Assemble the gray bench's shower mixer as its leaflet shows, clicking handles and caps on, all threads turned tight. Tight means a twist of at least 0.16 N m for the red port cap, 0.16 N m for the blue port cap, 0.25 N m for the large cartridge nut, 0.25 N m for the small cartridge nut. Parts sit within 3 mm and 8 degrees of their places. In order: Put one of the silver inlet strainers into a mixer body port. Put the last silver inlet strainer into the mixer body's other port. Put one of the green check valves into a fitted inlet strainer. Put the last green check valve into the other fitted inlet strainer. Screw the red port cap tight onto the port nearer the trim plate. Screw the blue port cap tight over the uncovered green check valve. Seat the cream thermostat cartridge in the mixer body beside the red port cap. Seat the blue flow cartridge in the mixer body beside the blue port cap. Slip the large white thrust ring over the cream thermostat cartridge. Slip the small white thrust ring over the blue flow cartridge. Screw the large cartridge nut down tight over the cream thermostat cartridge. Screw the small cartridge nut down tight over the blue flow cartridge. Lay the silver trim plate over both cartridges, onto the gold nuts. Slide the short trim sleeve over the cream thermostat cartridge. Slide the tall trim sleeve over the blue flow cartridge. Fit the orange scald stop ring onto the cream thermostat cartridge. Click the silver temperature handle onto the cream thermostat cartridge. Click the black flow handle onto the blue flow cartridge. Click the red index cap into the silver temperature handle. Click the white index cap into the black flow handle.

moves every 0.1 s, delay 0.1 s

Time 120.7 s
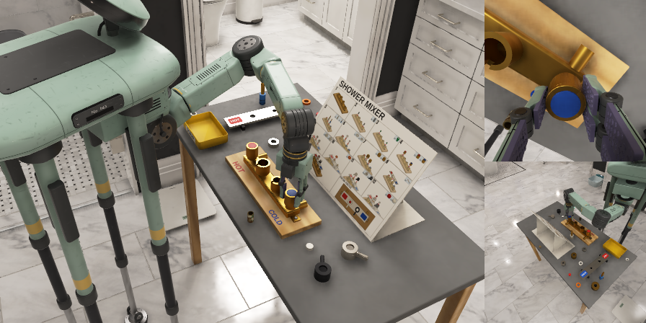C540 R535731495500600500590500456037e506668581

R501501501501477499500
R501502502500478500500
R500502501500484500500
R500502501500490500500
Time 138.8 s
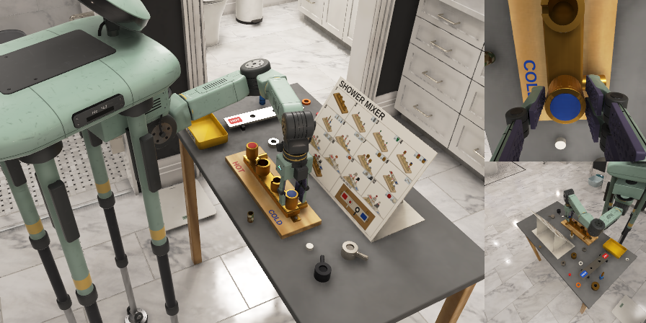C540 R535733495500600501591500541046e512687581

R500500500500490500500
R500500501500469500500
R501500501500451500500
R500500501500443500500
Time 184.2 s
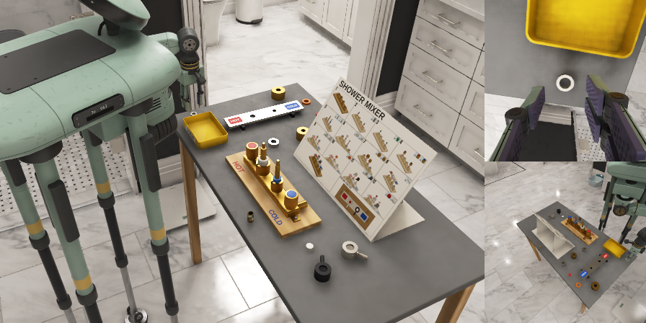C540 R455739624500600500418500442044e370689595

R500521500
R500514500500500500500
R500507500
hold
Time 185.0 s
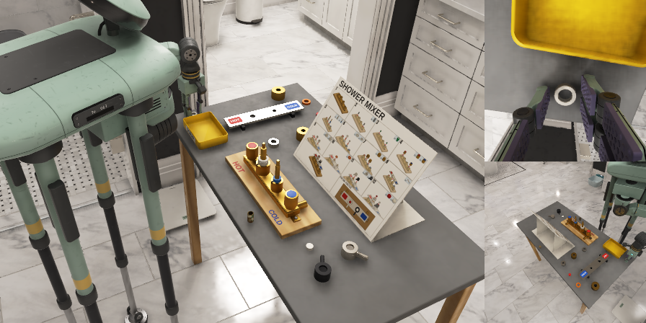C540 R455748624500600500418500442029e370693595

hold
hold
hold
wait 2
R500492500
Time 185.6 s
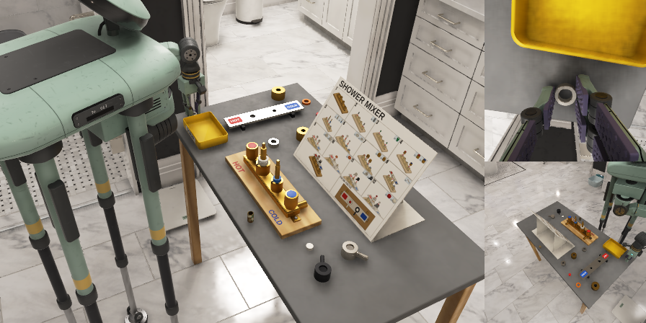C540 R455748624500600500418500442022e370693595

R501482498500501500500
R505468491500503500500
R512461482500507500500
R521463468500512500500
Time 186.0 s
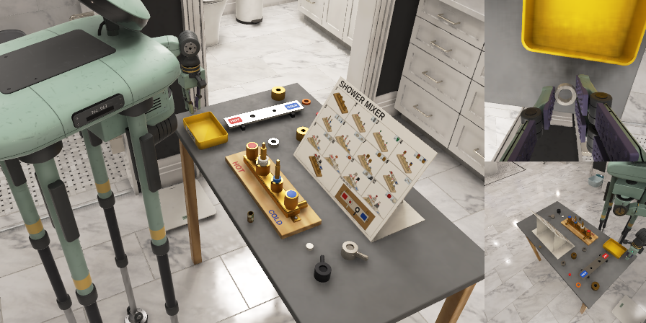C540 R457739622500600500417500445022e370689595

R528473458499515500500
R531479452499517500500
R532481449499519500500
R532482450499519500500
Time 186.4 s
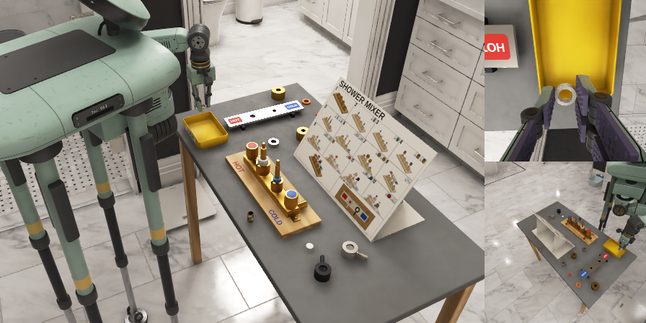C540 R469726602500600501405500467022e380680603

R533482450499518500500
R533481449499518500500e544475520
R532482449499519500500
R533481449499519499500
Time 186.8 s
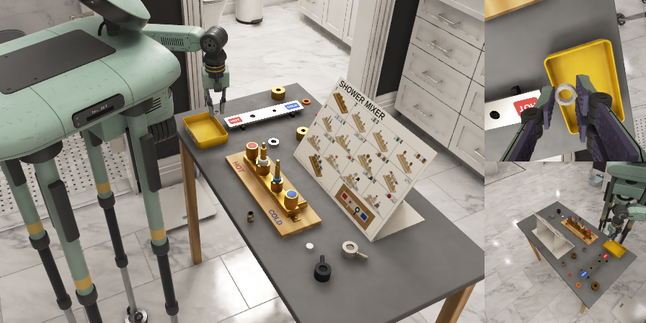C540 R482718581499600501400499493022e398670611

R533482450499518499500
R533481449499519500500e566479511
R533481448499519500500e574489511
R533481448499519500500e576490505
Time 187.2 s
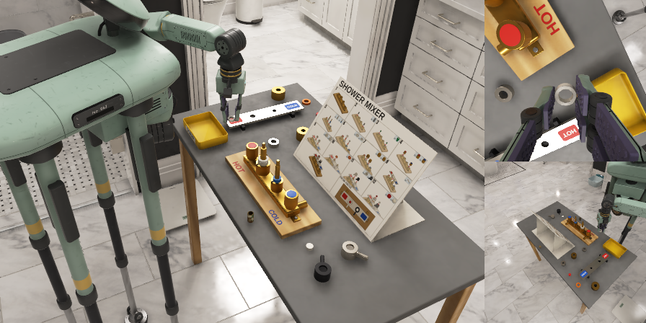C540 R495711561499600501402499519022e425661615

R533481450499519499500e579497500
R533481450499518499500e576494491
R534481448499519500500e579497485
R532482450500518500500e574497478
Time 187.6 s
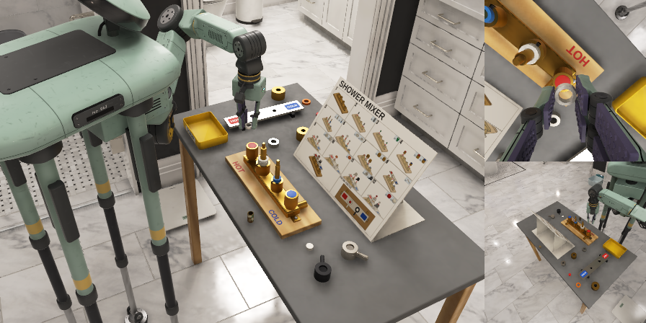C540 R509703541500600501410499544022e456658612

R532483450499518499500
R531487452499518499500
R529494455500517499500
R523508464500513499500e545511475
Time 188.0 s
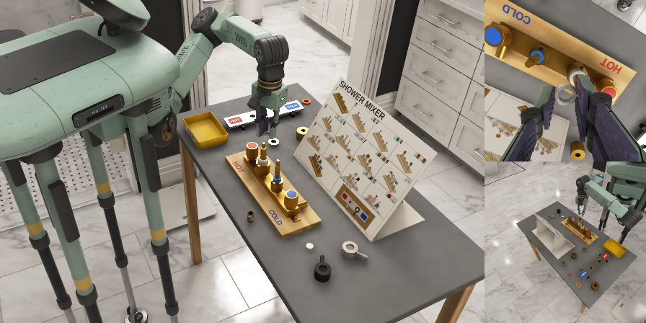C540 R520698523500600500422499563022e476657603

R517521474499509499500e537523485
R510529486499505500500e523523495
R504529494500503500500
R501525498
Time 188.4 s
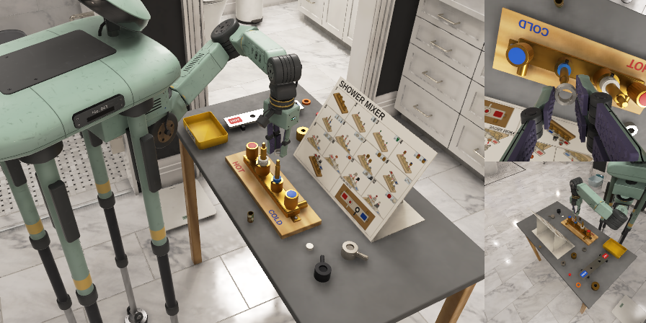C540 R526706514499600500430499571022e491662595

R500520500
R501512500
hold
hold
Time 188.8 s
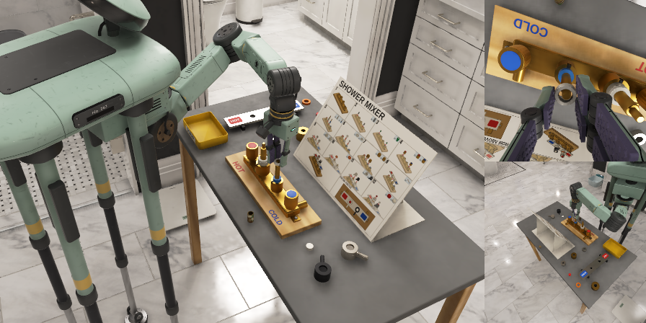C540 R526713513500600500430500572022e493666596

hold
R500501501
R499503501
R499505501
R500506500
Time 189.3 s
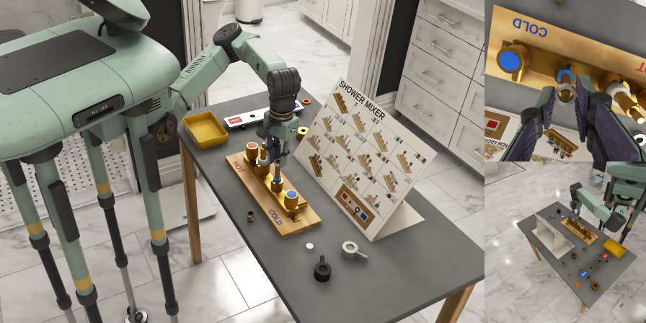C540 R526714513500600500430500572022e493666596

R501506500
R500506500
R500506500
R500506500
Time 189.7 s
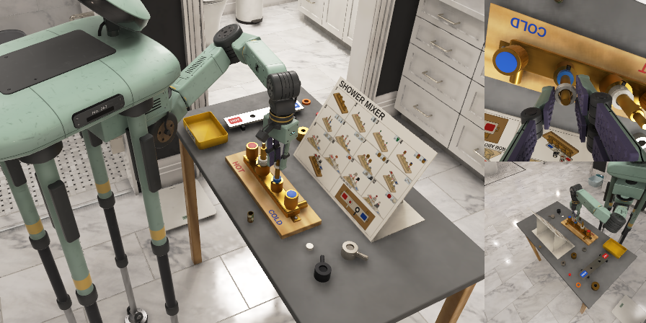C540 R526716513500600500430500572022e493667596

R500506500
R500506500
R500506500
R500506500
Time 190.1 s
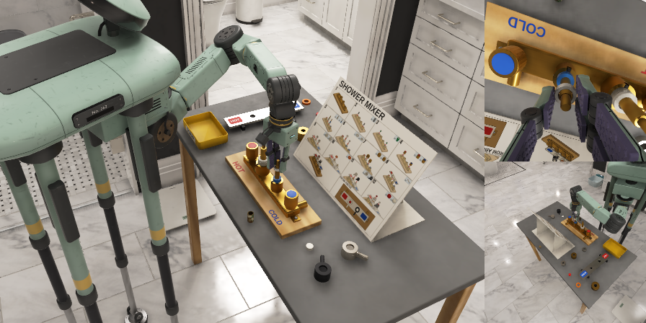C540 R526719513500600500430500572022e493668597

R500506500
R500506500
R500506500
R500506500
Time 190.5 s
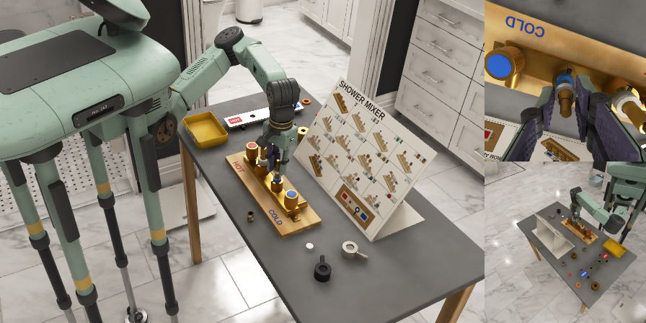C540 R526722513500600500430500572022e493670597

R500506500
R500506500
R500506500
R500506500
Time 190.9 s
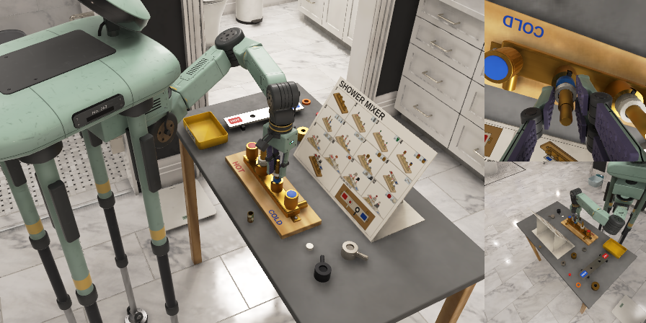C540 R526724513500600500430500572022e494671597

R500506500
R500506500
R500506500
hold
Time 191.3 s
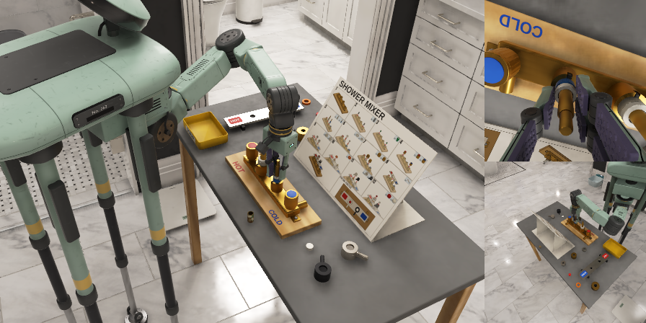C540 R526727513500600501430499572022e494672597

hold
R500500500
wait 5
R500500500500500500511
hold
hold
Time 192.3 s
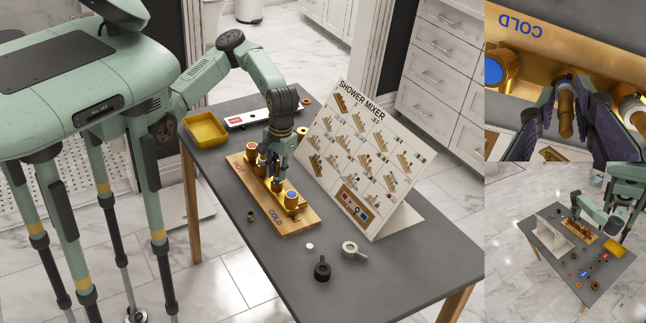C540 R526727513500600500430500572026e494672597

hold
hold
hold
R500491500
R500480500
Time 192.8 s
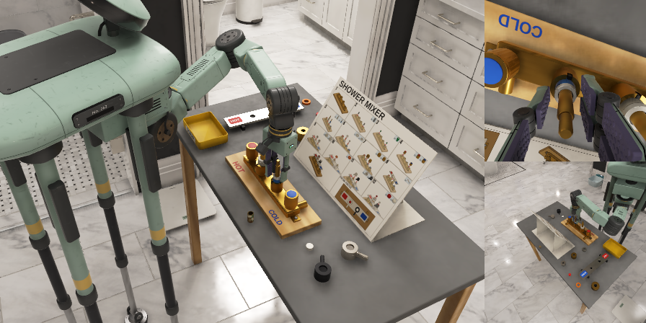C540 R526726513500600500430500572034e494671597

R500464500
R500455502500498500500
R503459508500492500500
R505475517500485500500
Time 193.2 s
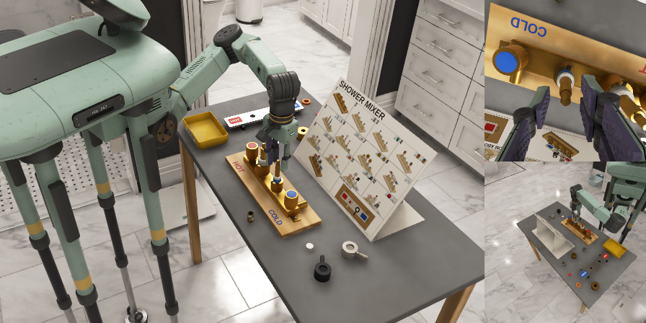C540 R526713514500600500430500571033e492666596

R509491529500474500500
R512502538500465500500
R514508545500459500500
R514509548500457500500
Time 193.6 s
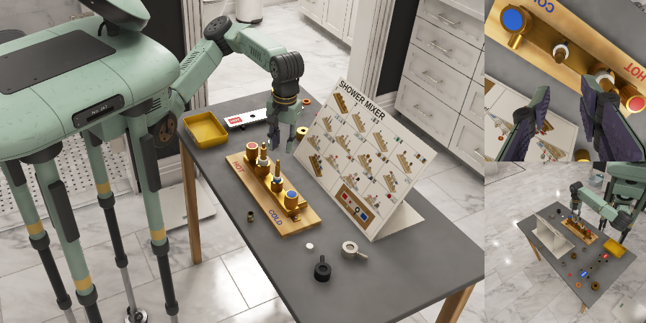C540 R530708526500600500407500537033e481662603

R512508548500456500500e476510519
R511508549501455500504e477511518
R509509550500455500500
R507509549501457500506
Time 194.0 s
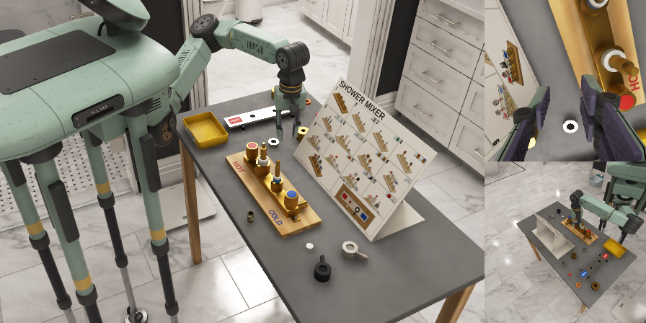C540 R535712546500600500403500475037e470664610

R504508548501457499500
R502508549501456500504e473499509
R500508550500456500500e474503509
R500508549500457500505e476501507
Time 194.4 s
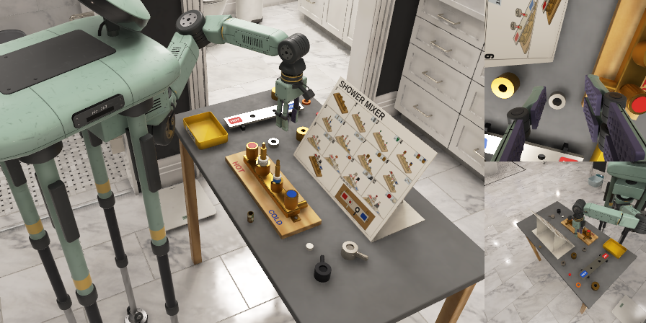C540 R537715564500600500430500428044e461663613

R499509550501456500500e478510510
R499508550501456500505e482514510
R499509550500457500500
R499509551501456500505
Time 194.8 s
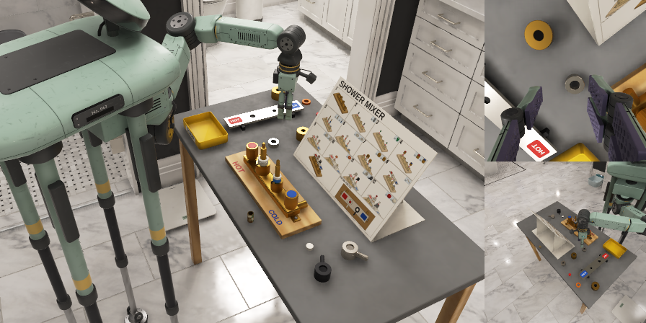C540 R536719587500600500493500400053e451668617

R499508549501457500500
R499508549501456500505
R499508550500456500500
R499508550501456499505
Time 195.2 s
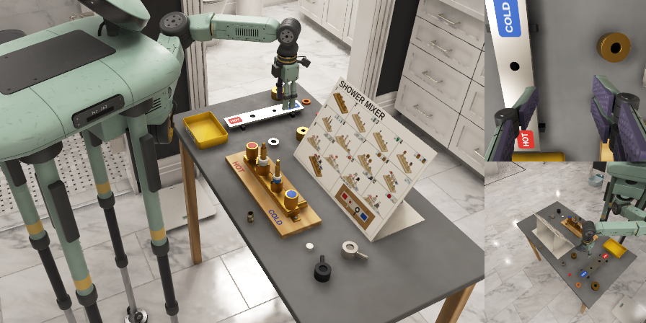C540 R536722608499600500553500415061e446666617

R499508549501456500500
R499509549501457500505
R499509550501456500500
R499509550501456500505
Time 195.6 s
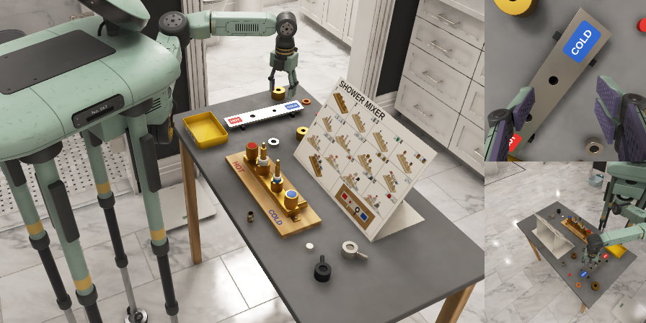C540 R536726628499600500592501462069e446667618

R499508550501456500500
R500509549501457499503
R500509540501464499500
R500511530501473500500
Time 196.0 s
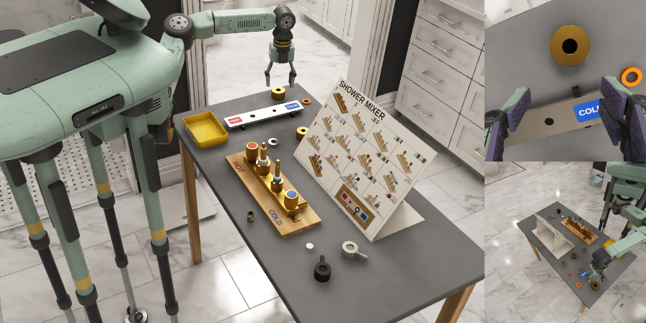C540 R535729648500600499598501522075e451669618

R500515519500483500500
R501517508500493500500
R500512502501498500500
hold
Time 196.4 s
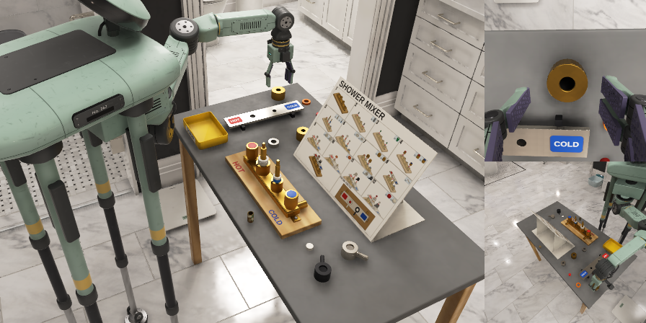C540 R535734655499600499591501542075e453672618

R500500500
hold
R501501500500500499496
R501506500
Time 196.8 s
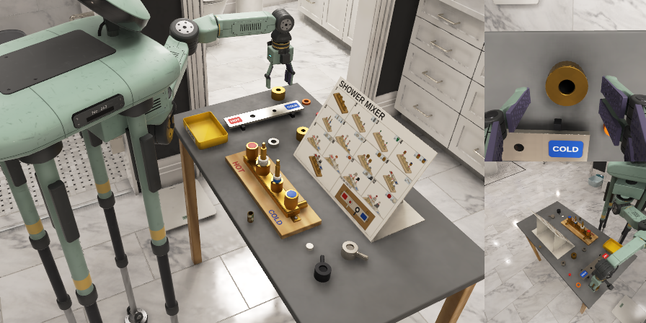C540 R535735655499600500591501542075e453672619

R501512500500500500492
R501518500
R501522500500500500496
R500520501
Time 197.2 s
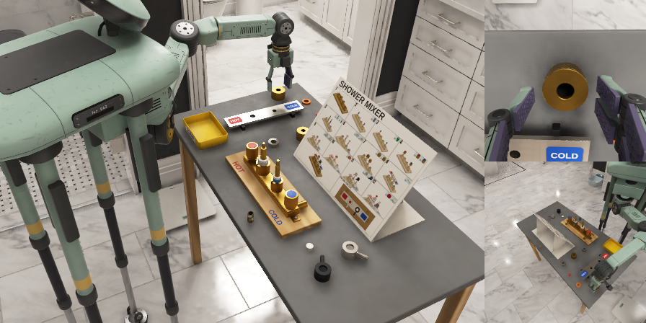C540 R535741655500600500590500543065e453675619

R500515501500500500500
R500508500
R500503500
hold
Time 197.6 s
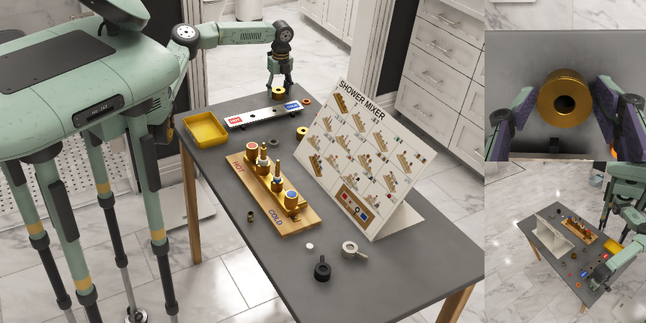C540 R536746655500600500590500543064e453677620

hold
R500500500500500500460
R500500500500500500460
R500500500500500500460
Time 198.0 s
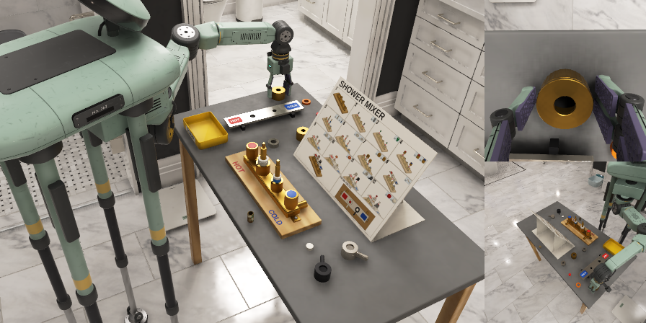C540 R535746655500600500590500543058e453677620

R500500500500500500460
R500500500500500500490
R500500500500500500490
R500500500500500500490
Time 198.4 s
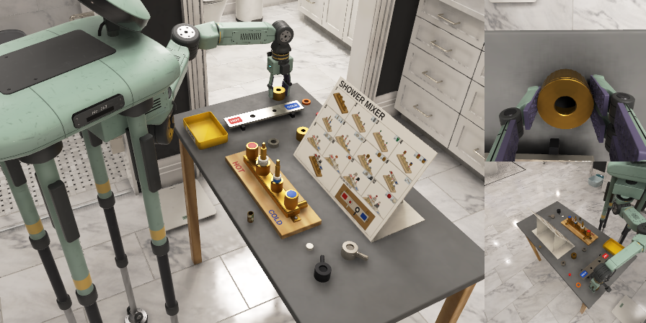C540 R535746655500600500590500543052e453677620

hold
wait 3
R500491499
R500482496
R498472485500501500500
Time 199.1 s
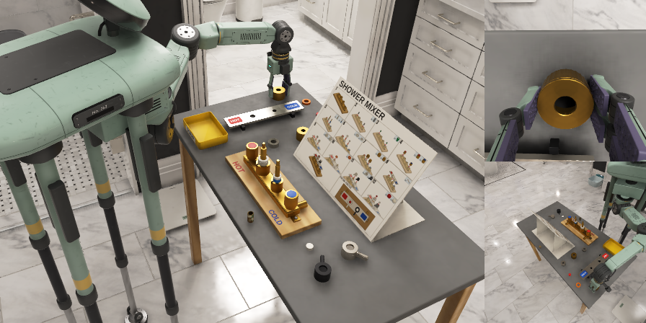C540 R535746655499600500590501543051e453677620

R495470471500503500500
R493471455500504500500
R492477446499505500500e477489499
R491480441499505500500e479500502
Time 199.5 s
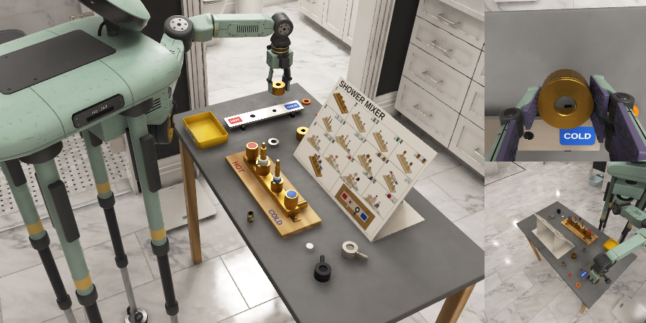C540 R533733642500600501592500539051e445667618

R491481442499505501500e483505503
R491480441499505501500e488498500
R491479440499505501500e492494498
R491480440499505500500e496500500
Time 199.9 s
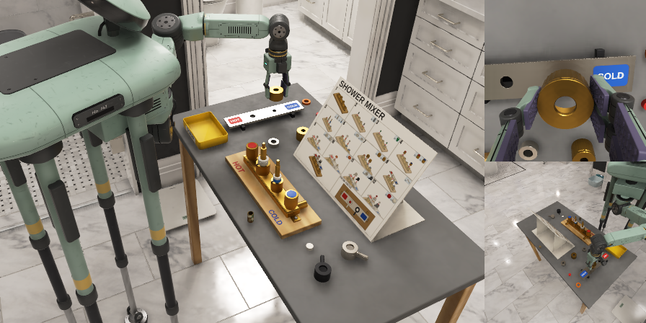C540 R529725618500600501595500532051e439667618

R491480441499505500500e500500500
R491480440499506500500
R491480441499506501500
R491480440499505501500e511491496
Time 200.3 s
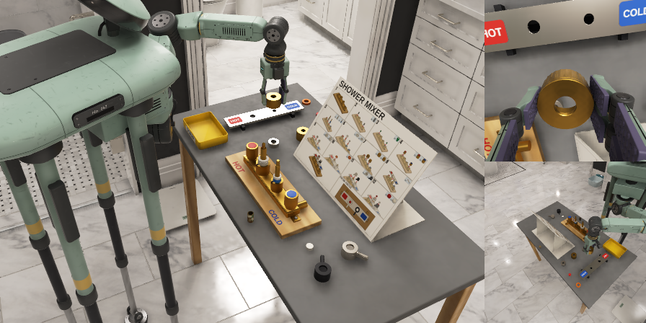C540 R526717594501600501597499525051e439664617

R491480440499505501500e518500499
R491480440498505500500e521498497
R491480442499505500500e521489493
R491480440499505500500
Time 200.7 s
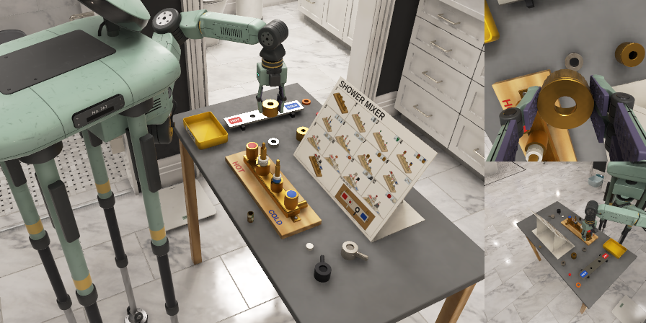C540 R522709570500600500598500518051e446661615

R491480440499506501500e530488489
R492482441499505501500e536495490
R492485443499505500500e535492486
R493497452499504500500e528490486
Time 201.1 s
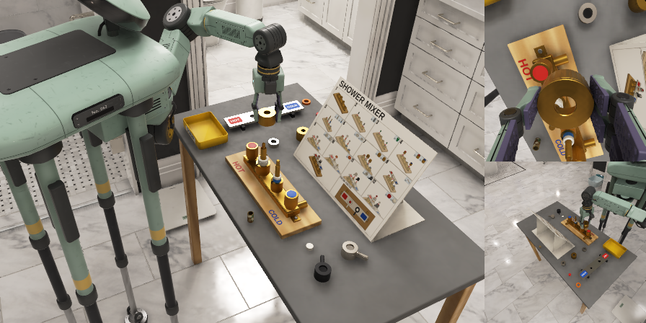C540 R518701546500600501599500511051e459656610

R494511465499503500500
R497522479
R499528490499501500500e514517504
R500527497e515528509
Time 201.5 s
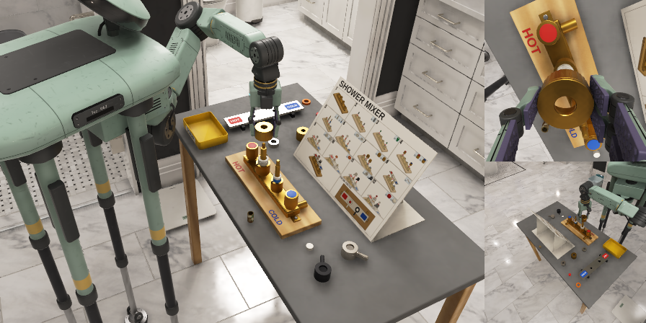C540 R516706534500600501600500507051e466657608

R500526500e511524508
R500523500
R500518500
R500510500
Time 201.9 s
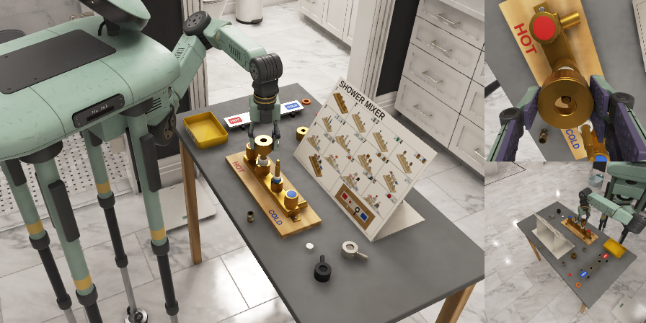C540 R516716533500600500600500507051e469663610

hold
R500500500
hold
hold
R500502500
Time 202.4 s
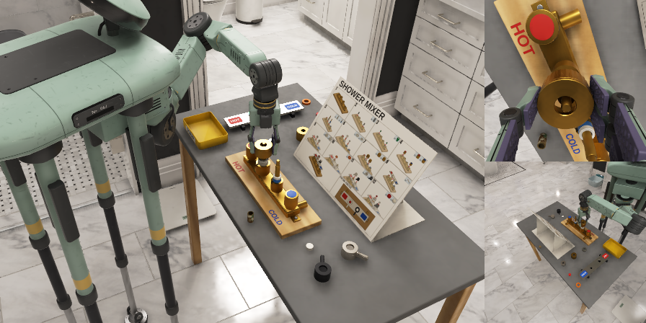C540 R516719533500600500600500507051e469664610

R500504500
R500506500
R500506500
R500506500
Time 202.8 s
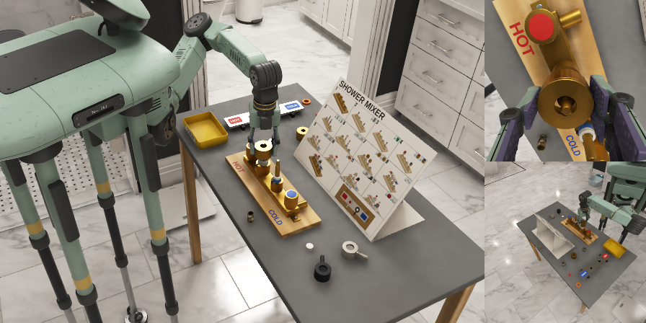C540 R516720533500600500600500507051e469664610

R500505499
R500505500
R500506500
R500506500
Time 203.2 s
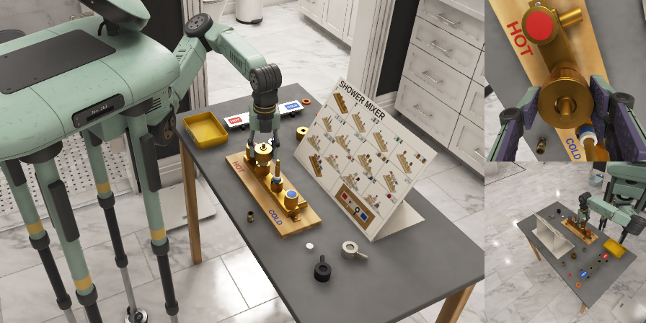C540 R516722533500600500600500507051e469665611

R500506500
R500506500
R500506500
R500506500
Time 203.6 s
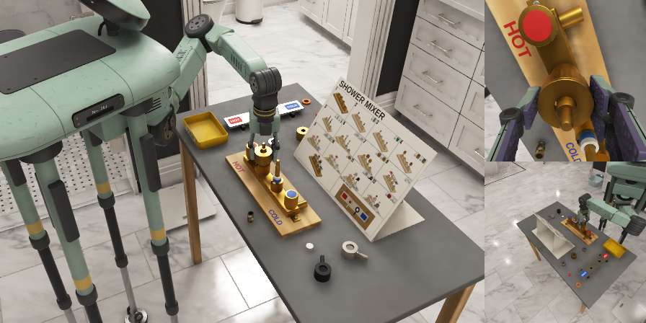C540 R516725533500600500600500507051e470666611

R500505500
R500505500
R500506500
R500506500
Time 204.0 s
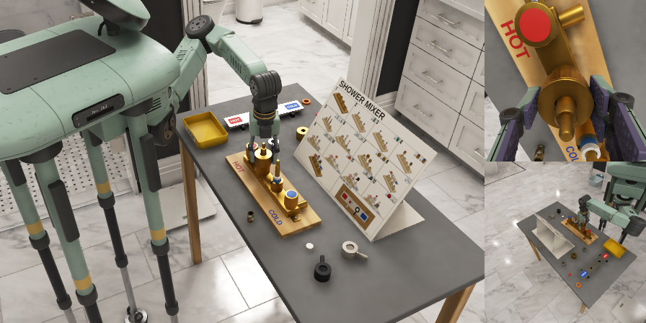C540 R516728533500600500600500507051e470667611

R500505500e502506501
hold
R500500500
Re499497499
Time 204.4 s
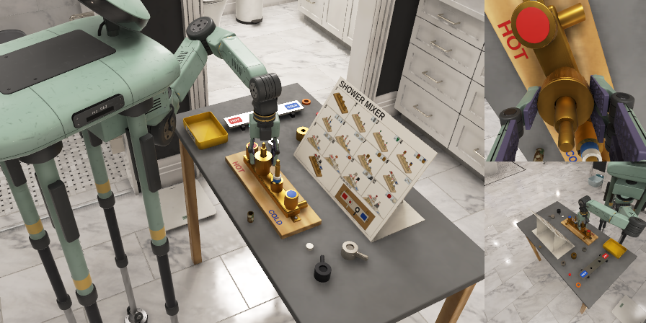C540 R516729533500600500600500507051e471668611

hold
hold
hold
hold
R500499499500523500500
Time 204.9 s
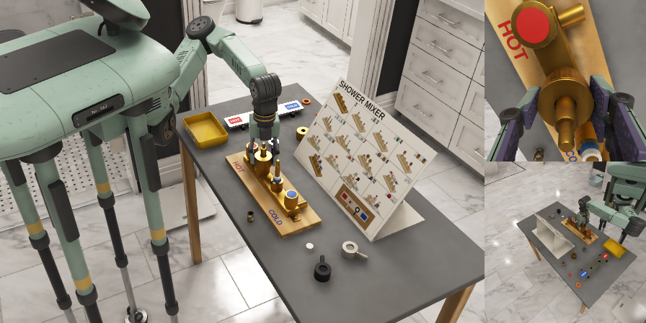C540 R516729533500600500600500507051e470667611

R500499499500545500500
R500500499500557500500e511528505
R500500499500558500500
R500499499500557500500
